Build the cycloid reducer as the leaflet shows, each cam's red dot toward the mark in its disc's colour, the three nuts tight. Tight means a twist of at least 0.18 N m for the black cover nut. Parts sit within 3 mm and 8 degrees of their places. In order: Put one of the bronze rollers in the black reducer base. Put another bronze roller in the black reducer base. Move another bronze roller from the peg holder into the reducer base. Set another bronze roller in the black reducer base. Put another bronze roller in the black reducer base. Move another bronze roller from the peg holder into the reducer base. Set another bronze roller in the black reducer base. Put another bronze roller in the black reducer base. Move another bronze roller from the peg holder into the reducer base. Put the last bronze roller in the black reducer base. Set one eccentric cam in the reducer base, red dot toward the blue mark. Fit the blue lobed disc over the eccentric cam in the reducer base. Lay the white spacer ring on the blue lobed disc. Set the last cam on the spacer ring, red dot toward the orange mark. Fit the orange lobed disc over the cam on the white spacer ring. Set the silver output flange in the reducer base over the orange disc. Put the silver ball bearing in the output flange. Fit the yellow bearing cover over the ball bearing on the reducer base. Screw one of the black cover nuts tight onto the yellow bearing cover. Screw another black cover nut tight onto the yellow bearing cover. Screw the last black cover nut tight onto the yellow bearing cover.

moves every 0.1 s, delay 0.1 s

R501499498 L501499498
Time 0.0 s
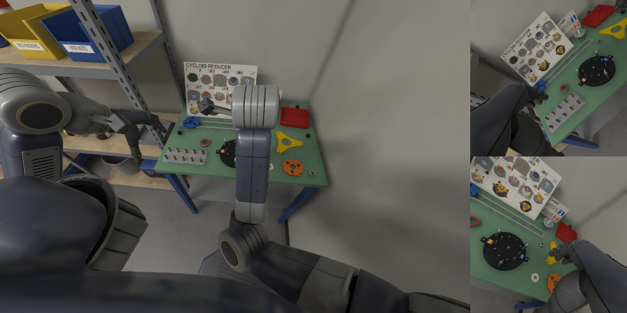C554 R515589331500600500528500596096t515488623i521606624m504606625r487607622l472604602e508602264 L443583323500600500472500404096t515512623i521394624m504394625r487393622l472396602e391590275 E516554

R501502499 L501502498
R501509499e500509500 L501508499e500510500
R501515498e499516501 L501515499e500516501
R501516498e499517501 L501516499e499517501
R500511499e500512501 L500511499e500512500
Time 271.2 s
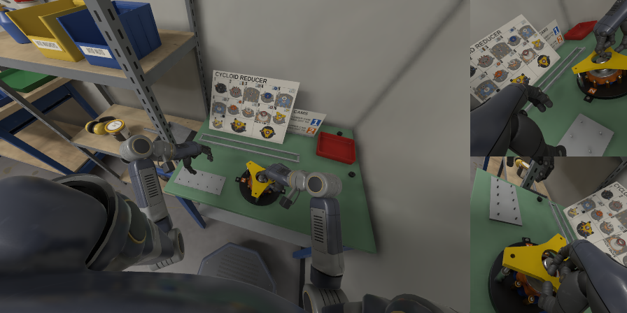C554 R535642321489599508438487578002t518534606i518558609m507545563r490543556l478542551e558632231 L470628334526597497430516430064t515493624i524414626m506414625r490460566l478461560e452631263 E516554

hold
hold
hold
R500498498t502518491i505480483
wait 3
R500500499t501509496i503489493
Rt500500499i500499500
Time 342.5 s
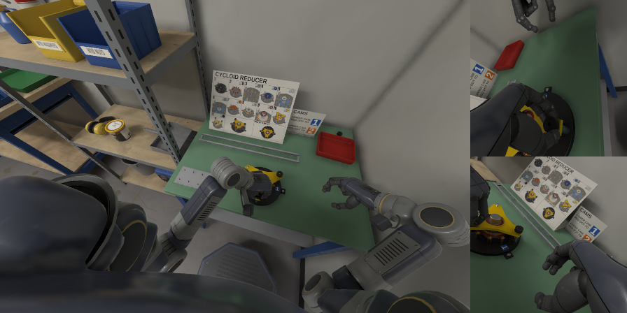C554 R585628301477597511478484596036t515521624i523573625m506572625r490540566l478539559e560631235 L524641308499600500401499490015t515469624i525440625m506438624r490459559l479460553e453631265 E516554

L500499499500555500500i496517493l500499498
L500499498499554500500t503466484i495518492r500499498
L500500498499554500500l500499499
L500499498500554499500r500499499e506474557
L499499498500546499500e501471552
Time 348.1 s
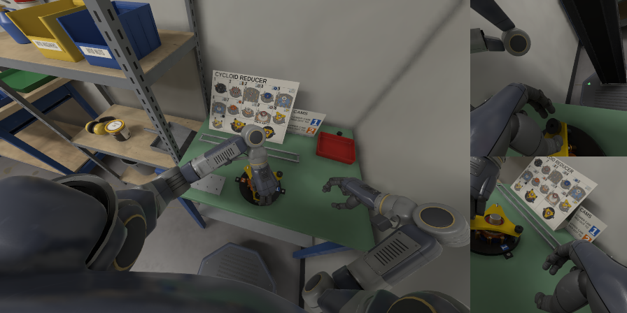C554 R585628301476597511478484596036t515521624i523573625m506572625r490540566l478539559e560631235 L524638308500600500458499591036t516479624i524428625m506427625r490459565l479462558e451613308 E516554

L497485513498489498500
L496486521497481497500
L495488527495475497500
L495490530494473497500
L494492531495473498500
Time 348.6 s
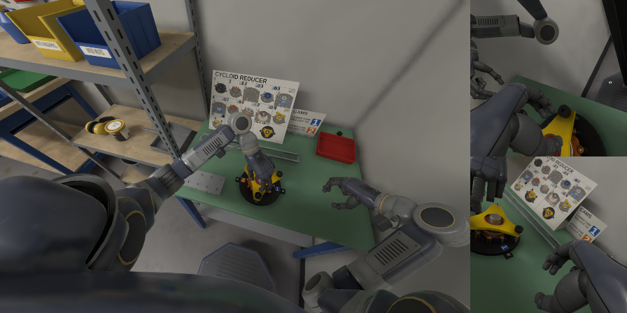C554 R585628301476597511478484596036t515521624i523573625m506572625r490540566l478539559e560631235 L523631321506600494428508569036t515479624i524428625m506427625r490459566l478462559e445613307 E516554

L494494530495473498500
L495494530494473498500
L495495530493473499500
L495496531493473500500e494500498
L495496530493473500500e497501498
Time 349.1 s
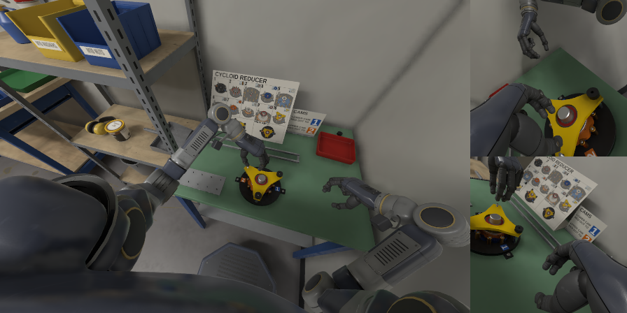C554 R585628301476597511478484596036t515521624i523573625m506572625r490540566l478539559e560631235 L520628336512598486405515527036t515479624i524428625m506427625r490459566l478462559e442615304 E516554

L495496527493476500500e501502498
L496497521494481500500
L498498514496487500500
L499499506
hold
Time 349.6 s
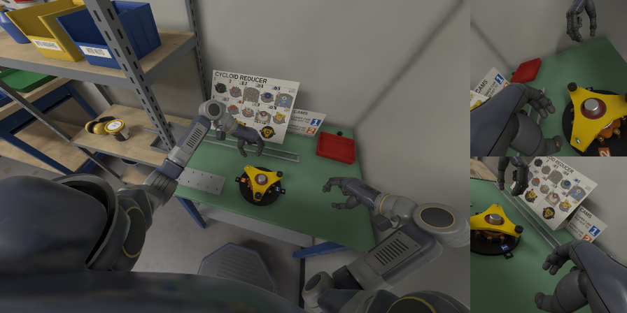C554 R585628301476597511478484596036t515521624i523573625m506572625r490540566l478539559e560631235 L519627348518596481402516490036t515479624i524428625m506427625r490459566l478462559e442615304 E516554

hold
B500499502
B500497509
B500494521
B500490533
B501486544
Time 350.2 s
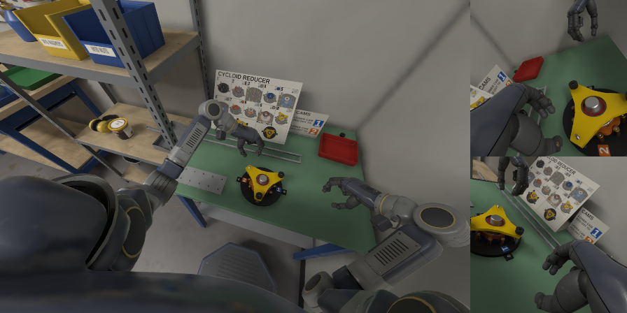C554 R585628301477597511478484596036t515521624i523573625m506572625r490540566l478539559e560631235 L519627348518597481402516491036t515479624i524428625m506427625r490459566l478462559e442615303 E516554

B501483554
B501481563
B501479569
B501477573
B502477575
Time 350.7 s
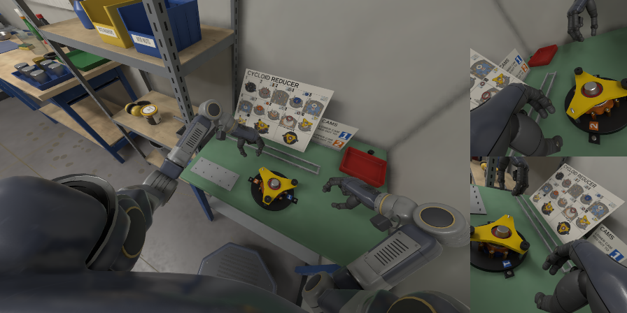C554 R585628301476597511478484596036t515521624i523573625m506572625r490540566l478539559e560631235 L519627348518597481402516491036t515479624i524428625m506427625r490459566l478462559e442615304 E516554

B502477575
B501477572
B501479568
B501481562
B501483554
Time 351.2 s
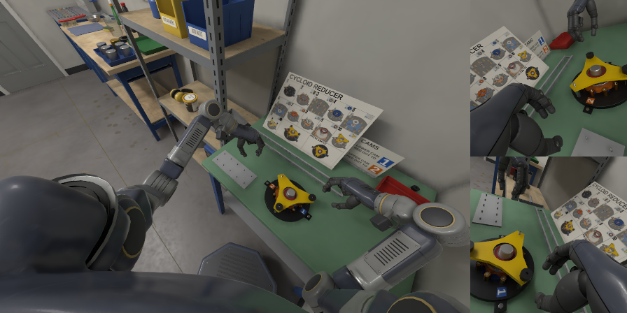C554 R585628301476597511478484596036t515521624i523573625m506572625r490540566l478539559e561631236 L519627348518597481402516491036t515479624i524428625m506427625r490459566l478462559e441615302 E516554

B501486544
B501490533
B500494521
B500497509
hold
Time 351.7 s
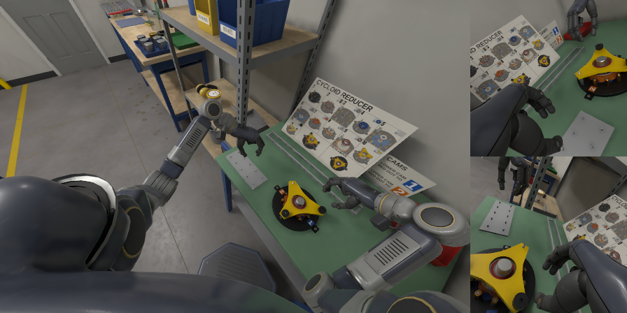C554 R585628301476597511478484596036t515521624i523573625m506572625r490540566l478539559e560631235 L519627348518597481402516491036t515479624i524428625m506427625r490459566l478462559e441615303 E516554

hold
hold
E499500
E485500
E458499
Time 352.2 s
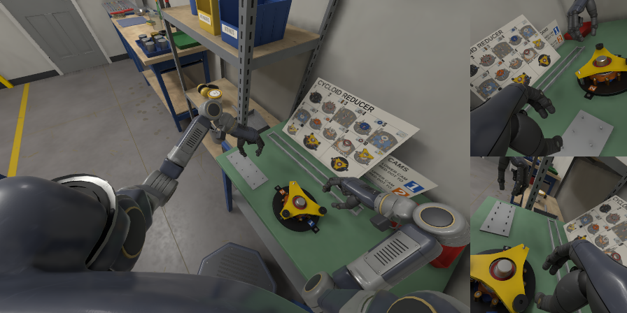C554 R584628302476597511478484596036t515521624i523573625m506572625r490540566l478539559e560631235 L518627348518597481402516490036t515479624i524428625m506427625r490459566l478462559e441615303 E516554

E424498
E393497
E374497
E370497
E381497
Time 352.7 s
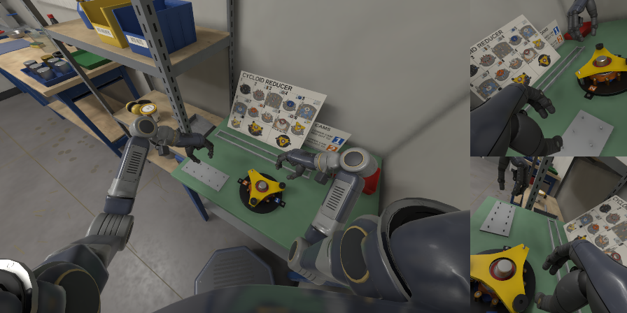C553 R535628334474597497430484570036t515521624i523573625m506572625r490540566l478539559e550632265 L455627339525597494422516440036t515479624i524428625m506427625r490459566l478462559e413615260 E484553

E407498
E442499
hold
hold
hold
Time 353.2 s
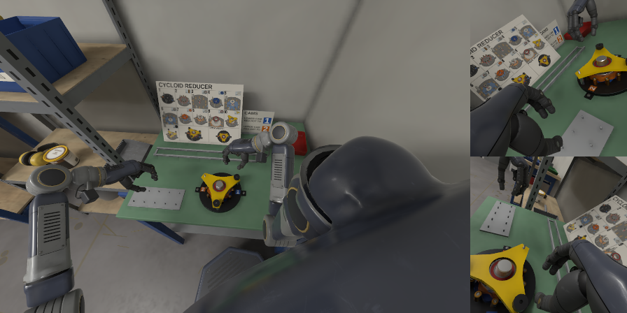C553 R500628339477597488411484543036t515521624i523573625m506572625r490540566l478539559e536632279 L423627317526597502446516418036t515479624i524428625m506427625r490459566l478462559e409615229 E465553

hold
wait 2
R509500507500504499500
R519501517499508498500
R528502526498511497500
R535503533498515495500
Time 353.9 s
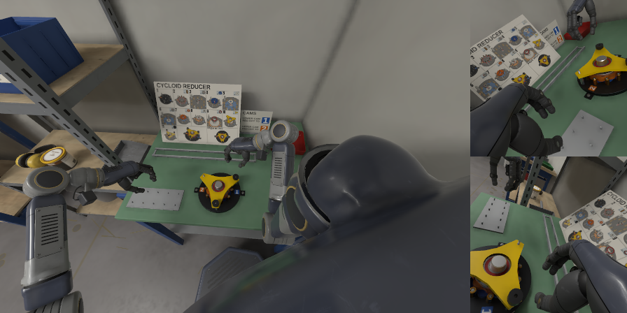C553 R504628343478597489414485548036t515521624i523573625m506572625r490540566l478539559e536632281 L422627317526597502446516417036t515479624i524428625m506427625r490459566l478462559e409615229 E464553

R538503536499516495500
R539503536499516495500
R539504536499517495500
R538504536499517495500
R538504536499517495500
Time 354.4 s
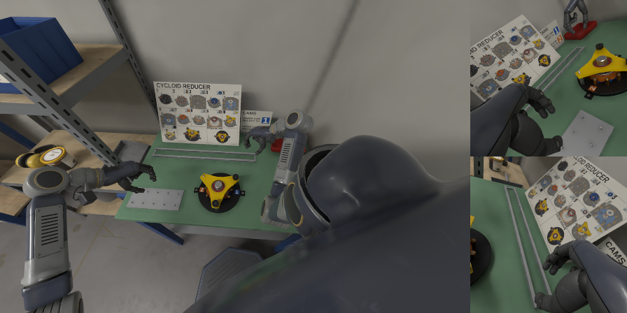C553 R524631363483598491431494572036t515521624i523573625m506572625r490540566l478539559e537629293 L422627317526597502446516417036t515479624i524428625m506427625r490459566l478462559e409615229 E464553

R538504536500516495500
R538504536501516495500
R538504535500517496500
R537505535500517496500
R537505536501517495500
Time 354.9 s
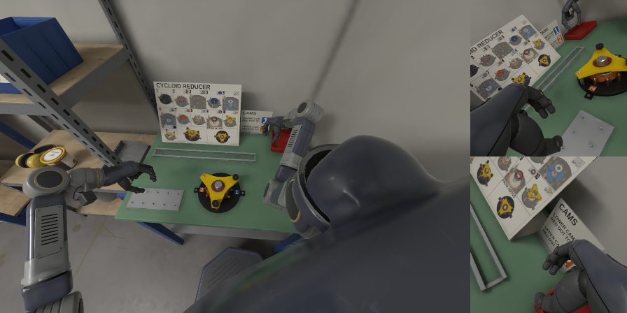C553 R548634385489599494459501591036t515521624i523573625m506572625r490540566l478539559e541623308 L422627317526597502446516417036t515479624i524428625m506427625r490459566l478462559e409615229 E464553

R538505536501517495500
R538506536502517496500
R537507536502517496500
R537508535502517496500
R536510535502517496500
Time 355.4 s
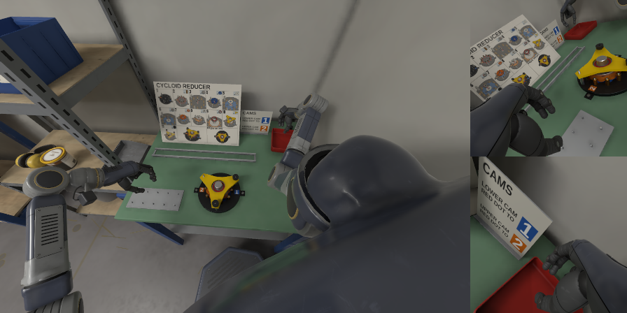C553 R569638406495600497490502599036t515521624i523573625m506572625r490540566l478539559e546615319 L422627317526597502446516417036t515479624i524428625m506427625r490459566l478462559e409615229 E464553

R535512534502516496500
R528513527502513496500
R519513518502509497500
R508508508
hold
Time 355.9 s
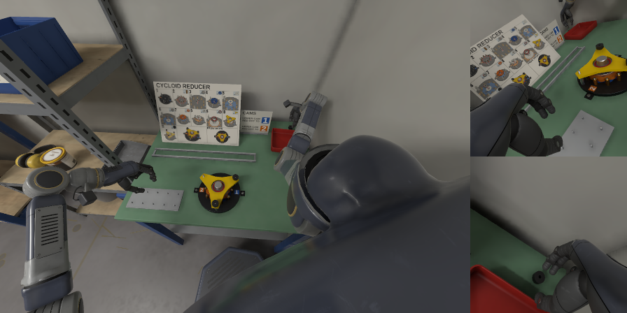C553 R584645420499600499513501599036t515521624i523573625m506572625r490540566l478539559e550607326 L422627317526597502446516417036t515479624i524428625m506427625r490459566l478462559e409615228 E464553

R499499499
hold
hold
R500502503
R500505506
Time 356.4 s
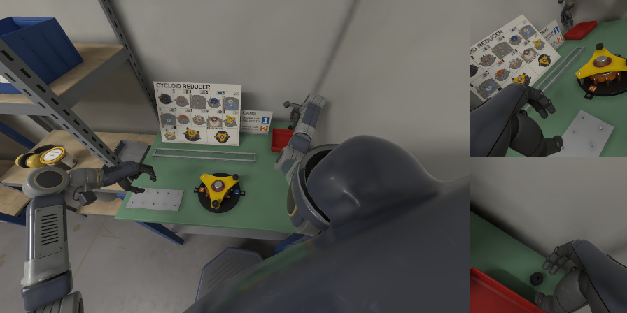C553 R584645421500600500513500599036t515521624i523573625m506572625r490540566l478539559e550607326 L422627317526597502446516417036t515479624i524428625m506427625r490459566l478462559e409615228 E464553

R500506508
R500508507
R500510504
R500514500
R499516498
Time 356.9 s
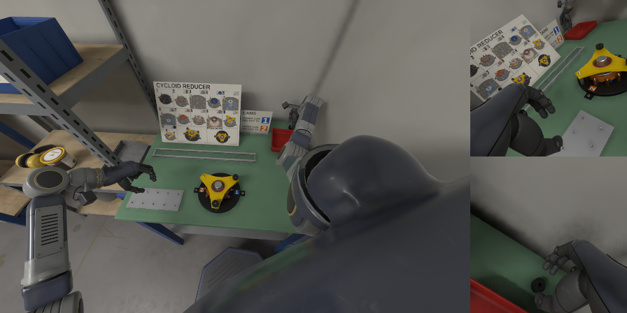C553 R584651425500600500513500599036t515521624i523573625m506572625r490540566l478539559e552605328 L422627317526597502446516417036t515479624i524428625m506427625r490459566l478462559e409615228 E464553

R499514498t500504500i500497500m500496500
R500508499t500505500i500496500
R500502499m500496500
Rt500504500i500496500m500496500
Rt500504500i500496500m500496500
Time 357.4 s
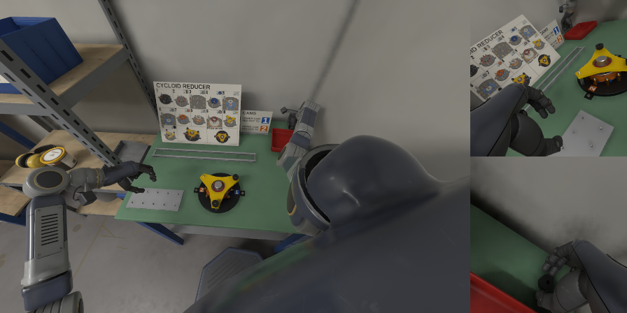C553 R584656425500600500513500599029t515525624i523569625m506568625r490540566l478539559e552605328 L422627317526597502446516417036t515479624i524428625m506427625r490459566l478462559e409615228 E464553

Rt500504500i500496500m500496500
Rt500505500i500496500m500496500
Rt500505500i500496500m500495500
Rt500500499i500496500m500501500
Rt500503499i501500500m500499499
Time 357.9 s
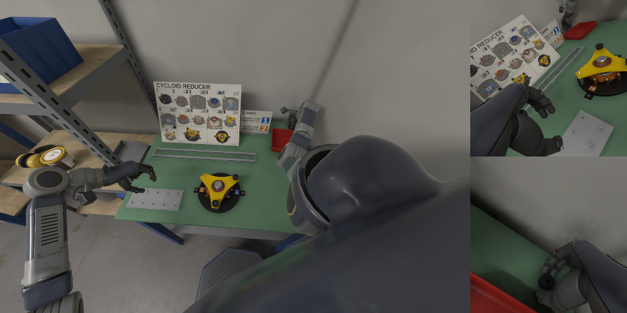C553 R584656425500600500513500599020t515528625i523563625m506563626r490540566l478539559e552605328 L422627317526597502446516417036t515479624i524428625m506427625r490459566l478462559e409615229 E464553

Rt501514496i500496498m500494497r500500499l501500499
Rt502524493i499492497m499489496r500500497l501500497
R500498498t503527491i498489496m499487495
R500491499i498488496r500500497l500500497
R500483499r500500497
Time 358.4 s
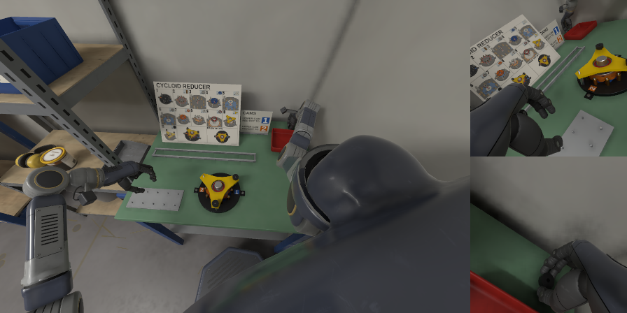C553 R584656424500600500513500599017t516531624i524563625m506563625r491540563l479540557e552605327 L422627317526597502446516417036t515479624i524428625m506427625r490459566l478462559e409615228 E464553

R499476498t501525490m500487494l500500498
R498473497t501526490i497487496r500500497l500501498
R495471491500498500500m500486494l500501498
R490472482500495500500i497486495r499501497l500501498
R482480469500490500500l500501498
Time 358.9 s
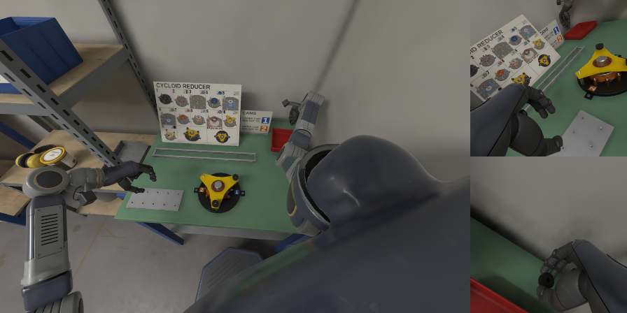C553 R583642422500600500511500599016t516531624i524563625m506563625r491540559l479541553e550607326 L422627317526597502446516417036t515479624i524428625m506427625r490459566l478462559e409615228 E464553

R474487458500487500500
R471490453499485500500r500501499l500501499
R469491454499484500500
R466493456499482501500
R464494458499480501500t500526489r500501499
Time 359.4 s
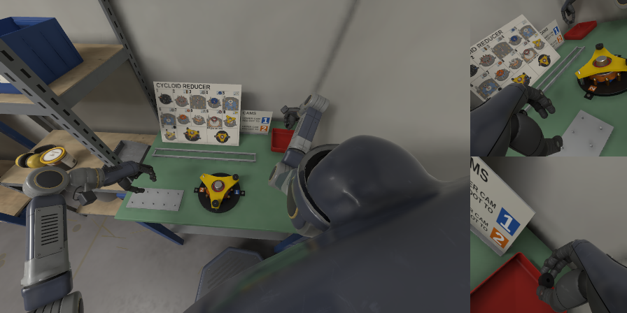C553 R568636400501600501485499599016t516531624i524562625m506562625r490541557l478542551e544620312 L422627317526597502446516417036t515479624i524428625m506427625r490459566l478462559e409615229 E464553

R461494461499479501500
R459495463499477501500
R457496466499476501500
R455497468499475500500
R454498469499475500500
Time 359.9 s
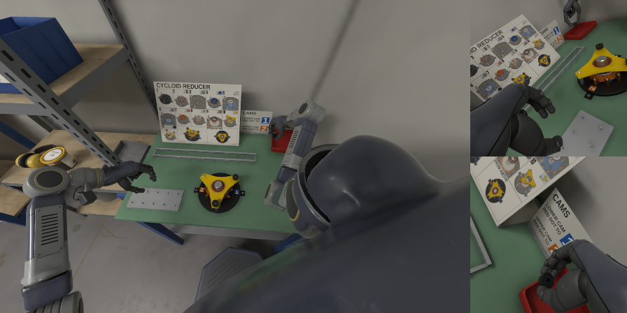C553 R546633380500600500446500584016t516531624i524562625m506563625r490542556l478542551e540626301 L422627317526597502446516417036t515479624i524428625m506427625r490459566l478462559e409615229 E464553

R453498470499474501500
R453498471500474501500
R453498471500474501500
R453498471499474501500
R453498471499474501500
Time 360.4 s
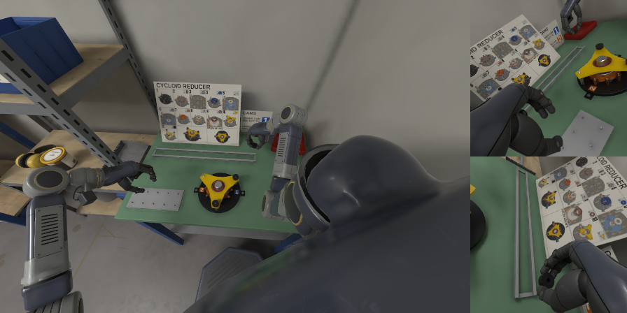C553 R523632366500600501416500554016t516531624i524562625m506563625r490542556l478542551e537628296 L422627317526597502446516417036t515479624i524428625m506427625r490459566l478462559e409615229 E464553

R454498471499474500500t500526490r500501499
R454498471500474500500
R454498471500475501500
R454498471499475501500
R454497471500475501500
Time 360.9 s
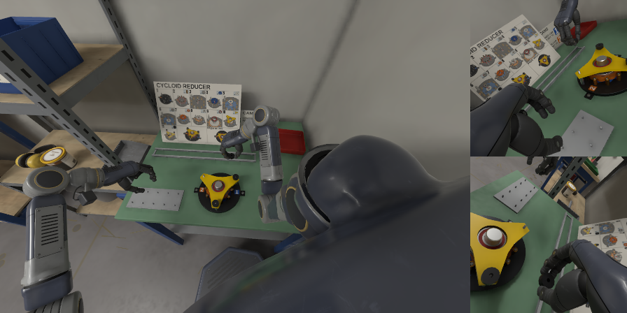C553 R494631349500600500400500502016t515531624i524562625m506563625r490543556l478542551e533628296 L422627317526597502446516417036t515479624i524428625m506427625r490459566l478462559e409615229 E464553

R455498471500475501500
R458501473500477500500
R464504477500480500500
R476511484499486501500
R488515492500493501500
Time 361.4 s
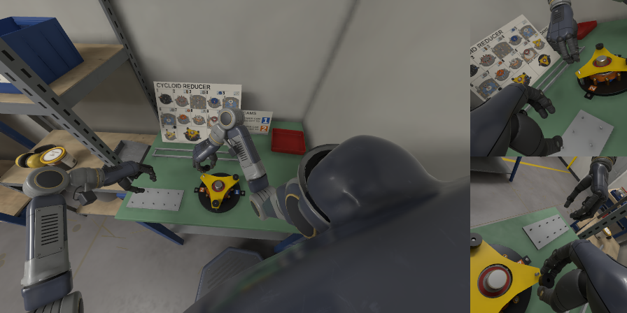C553 R473632336501600500407501463016t515531624i524562625m506563625r490543556l478542551e529626299 L422627317526597502446516417036t515479624i524428625m506427625r490459566l478462559e409615229 E464553

R496511497
hold
hold
R501499499
hold
R502501500499499500500t500525491
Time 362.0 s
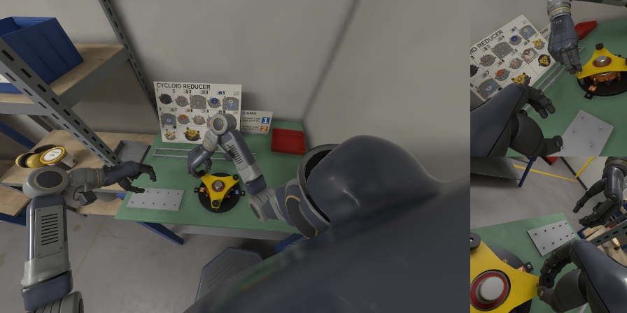C553 R470636334500600500410500457016t515531624i524562625m506563625r490543556l478542551e529627297 L422627317526597502446516417036t515479624i524428625m506427625r490459566l478462559e409615229 E464553

R503503500
R503505500
R501506499
R501506499
R501506499
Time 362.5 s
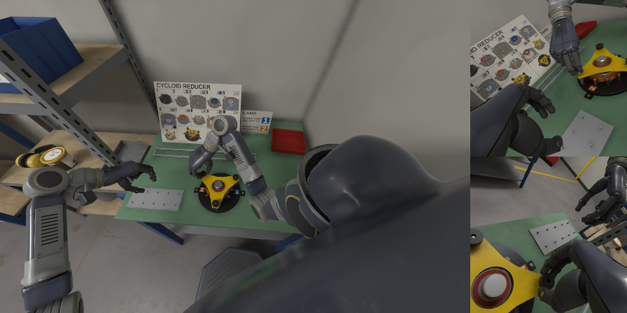C553 R470639334500600499410500456017t514531624i523562625m506563625r490543556l478542551e529627296 L422627317526597502446516417036t515479624i524428625m506427625r490459566l478462559e409615229 E464553

hold
R501501499
hold
Rt502526490
R501500499500502500500t503531487i498485494m500484492
R501500499501516500500t504534485i497483493m500482491
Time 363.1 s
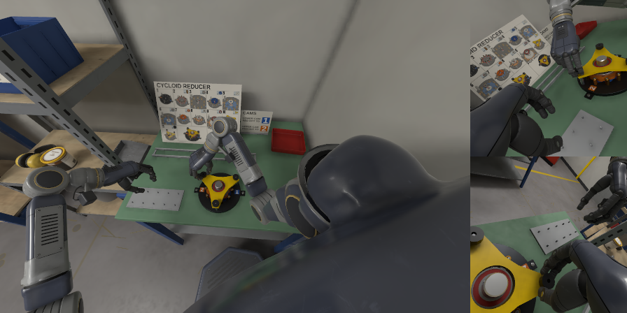C553 R470640334500600499410500457016t513531624i524562625m506563625r490543556l478542551e530628296 L422627317526597502446516417036t515479624i524428625m506427625r490459566l478462559e409615229 E464553

R501500499501531500500t505535484i497483493
R501500499501538500500
R502500499501536500500t505527489i498487495m498486494
R502500499501523501500t502509498i499496499m499495499
Rt501499500i500501500m500499500
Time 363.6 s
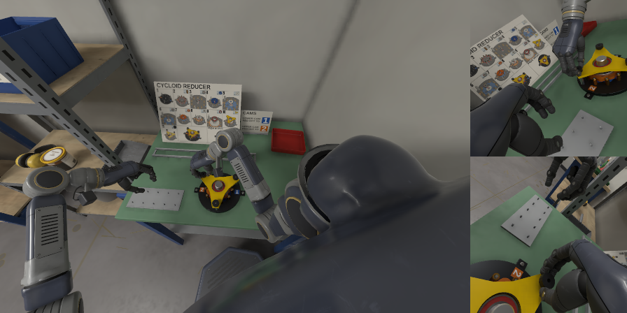C553 R470640334499600501401499512017t511531624i524562625m507564626r490543556l478542551e534631282 L422627317526597502446516417036t515479624i524428625m506427625r490459566l478462559e409615229 E464553

Rt501497500i500502500m501501500
Rt501497500i500503500m500502499
Rt500496500i499503500m500503499
Rt501492500i499509500m499507499r500498504l501498503
Rt502494500m499507500r500499503l500499503
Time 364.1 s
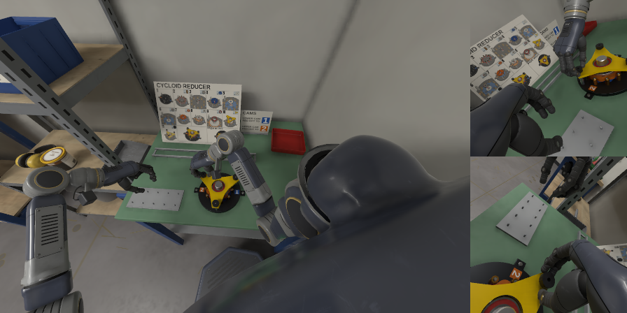C553 R470640334499600501401499514026t512526624i524566625m507568625r490543556l478542551e534631282 L422627317526597502446516417036t515479624i524428625m506427625r490459566l478462559e409615229 E464553

R500499499i500504500m499504500r500498506l500498505
Rm500500501l500499503
Rt501500500
Rm500499500r500500502l500500502
Rr500500502
Rr500500502
Rr500500502l501500501
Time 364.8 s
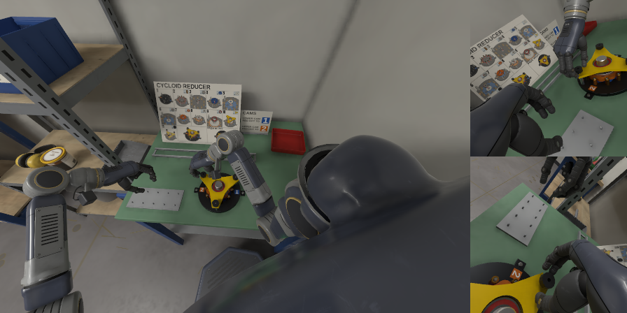C553 R470640334499600501401499513036t515521624i524572625m506572625r490540564l478540558e534631282 L422627317526597502446516417036t515479624i524428625m506427625r490459566l478462559e409615229 E464553

R500499500r500500502l501500501
R494499501499500500500
R488498501498500500500l500500501
R489498497
R492499493
R491499492t501506500
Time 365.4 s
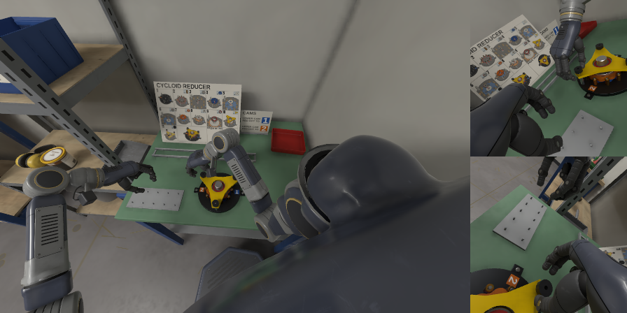C553 R466640334500600499401500514041t514516625i524572625m506572625r490540566l479539559e533631284 L422627317526597502446516417036t515479624i524428625m506427625r490459566l478462559e409615229 E464553

R489499494t501507500
R487499499t502510499
R488500504t500512499
R491499509t498513498
R496499512t495509499
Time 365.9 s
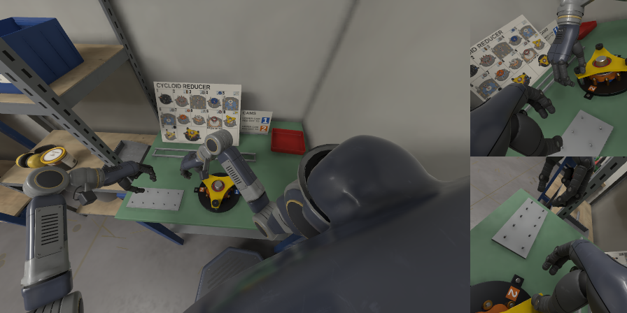C553 R460640333500600499401500514037t520521625i524572625m506572625r490540566l479539559e531630287 L422627317526597502446516417036t515479624i524428625m506427625r490459566l478462559e409615229 E464553

R502500512t493505499
R507500510t493500500
R511500507t494496500
R514500504t495492501
R515501499t497489502
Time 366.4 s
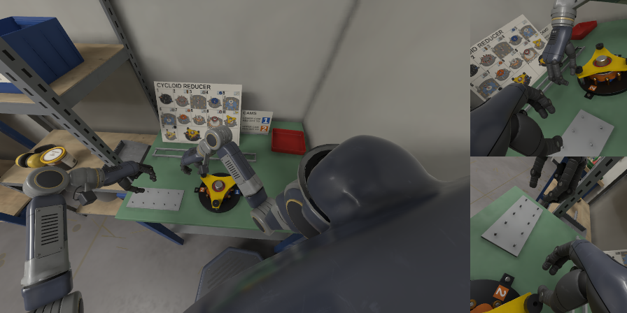C553 R462639338499600500401499514024t513533622i524572625m506572625r490540566l479539559e531630289 L422627317526597502446516417036t515479624i524428625m506427625r490459566l478462559e409615229 E464553

R514501494t500486502
R511501490t503484503
R507501487t507485502
R501501486t509491502
R495500488t509497501
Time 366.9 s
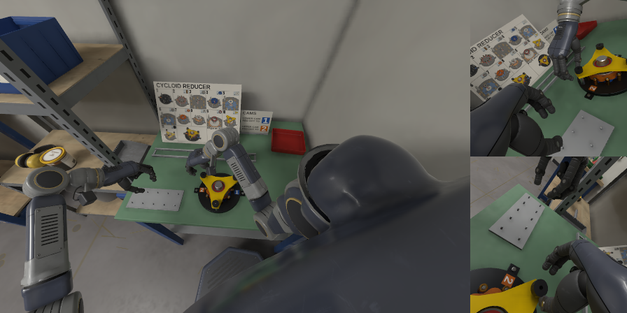C553 R466640334499600500401499513041t511516624i524572625m506572625r490540566l479539559e533631284 L422627317526597502446516417036t515479624i524428625m506427625r490459566l478462559e409615228 E464553

R492500493t503502500
R490500497t501506499
R489500501t499507499
R490499504t498509499
R493499508t496510499
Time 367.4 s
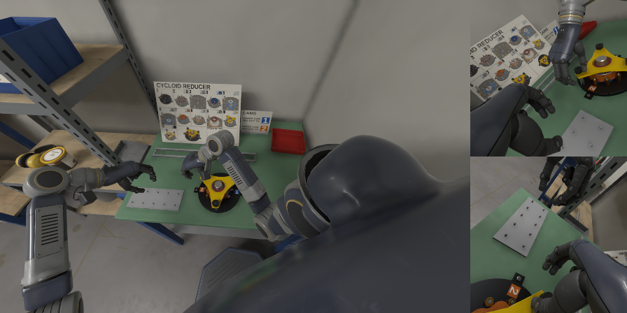C553 R462640332500600499401500513044t519514625i524572625m506572625r490540566l479539559e532631285 L422627317526597502446516417036t515479624i524428625m506427625r490459566l478462559e409615229 E464553

R496499511t494509499
R501499513t491509499
R506499514t489507499
R511500510t489500500
R515501505t492495500
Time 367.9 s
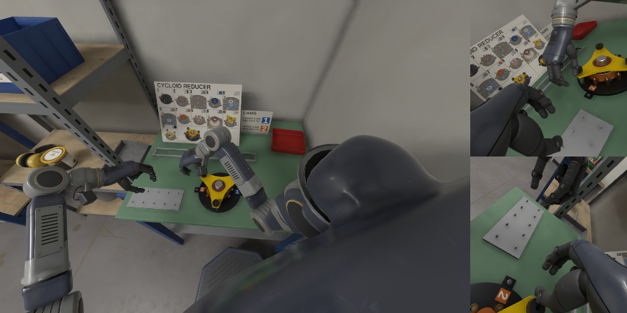C553 R461640337499600500401500514026t516531623i524572625m506572625r490540566l479539559e531630289 L422627317526597502446516417036t515479624i524428625m506427625r490459566l478462559e409615229 E464553

R515501499t495492501
R514501494t498489502
R511500490t502488502
R506500488t505489502
R500501487t508493501
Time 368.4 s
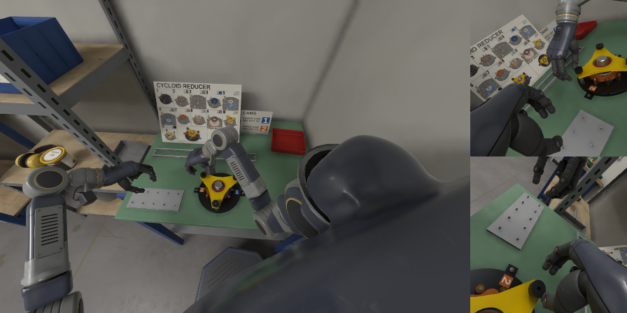C553 R466640336499600500401499514036t506521623i524572625m506572625r490540566l479539559e533631285 L422627317526597502446516417036t515479624i524428625m506427625r490459566l478462559e409615228 E464553

R496501488t510497501
R492500491t510501501
R489500495t508505500
R489500500t504507500
R490499504t501508500
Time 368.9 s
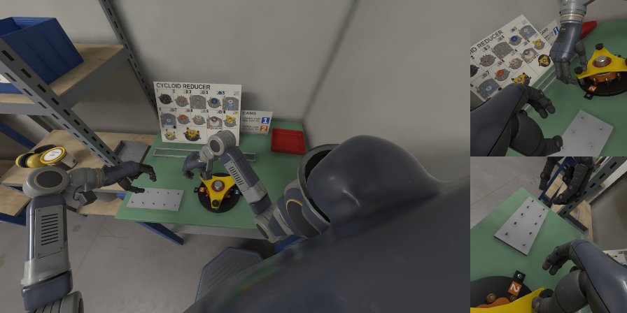C553 R463640332500600500401500513043t519514625i524572625m506572625r490540566l479539559e532631285 L422627317526597502446516417036t515479624i524428625m506427625r490459566l478462559e409615229 E464553

R492499508t498509499
R496499511t496509499
R502499512t493507499
R507500512t491503500
R512501509t490498500
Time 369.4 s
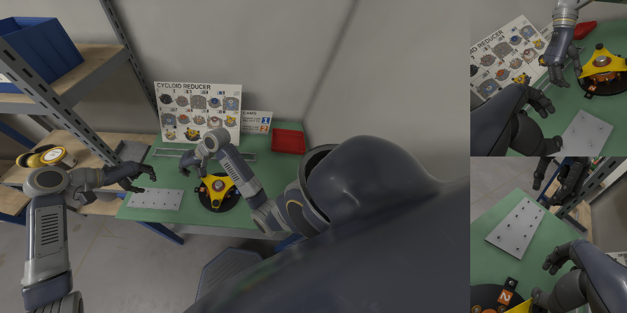C553 R460640336500600499401500514030t523527624i524572625m506572625r490540566l479539559e530630289 L422627317526597502446516417036t515479624i524428625m506427625r490459566l478462559e409615229 E464553

R515501505t490494501
R516501500t492489501
R515501495t496485502
R512501490t501483502
R508501488t505485502
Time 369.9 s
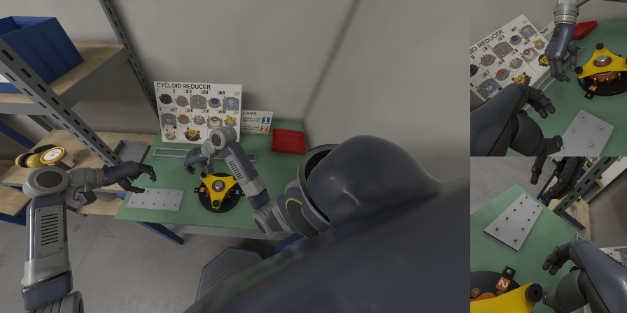C553 R466640337499600500401499514031t507526623i524572625m506572625r490540566l479539559e532630286 L422627317526597502446516417036t515479624i524428625m506427625r490459566l478462559e409615228 E464553

R504500491t508491502
Rt507497501
Rt503504500
Rt501507499
hold
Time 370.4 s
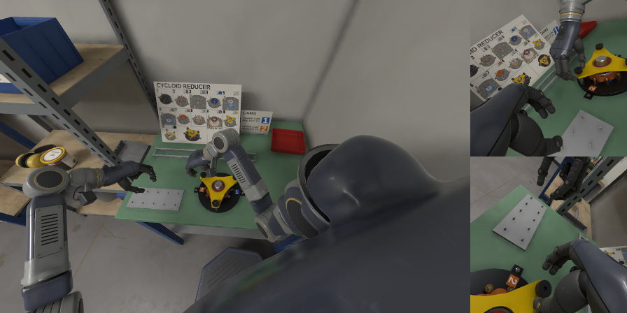C553 R467640335499600500401500513042t515515625i524572625m506572625r490540566l479539559e533631285 L422627317526597502446516417036t515479624i524428625m506427625r490459566l478462559e409615229 E464553

Rt500506499
Rt500506500
R500500499t500506500
R498500497t500507500
R496500493
